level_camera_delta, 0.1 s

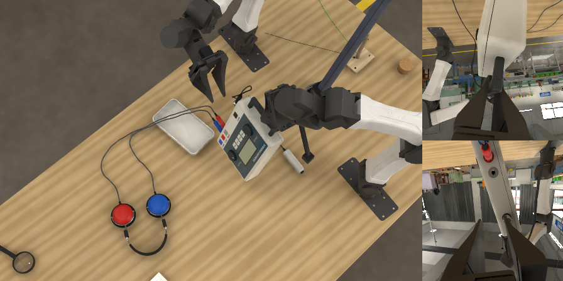R 15 1368 703, 50 23 -84, 83 15 54, 36. L 137 1287 597, -56 66 51, -80 -26 -54, 12. Camera 1590, 0 92 39, 100 0 0

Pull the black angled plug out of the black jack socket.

R501502501500499500500 L500500500500500500490
